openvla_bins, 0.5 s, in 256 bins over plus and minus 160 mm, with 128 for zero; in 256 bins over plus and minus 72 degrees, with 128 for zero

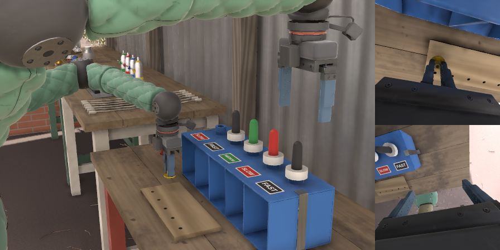R 210 -33 820, 2 96 29, 37 27 -89, 110. L -55 142 1397, 3 95 30, 37 27 -89, 15. Base. Camera 611, -2 -96 -29

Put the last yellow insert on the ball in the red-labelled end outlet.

128 128 128 128 128 128 255 140 50 114 127 128 128 1 128 128 128
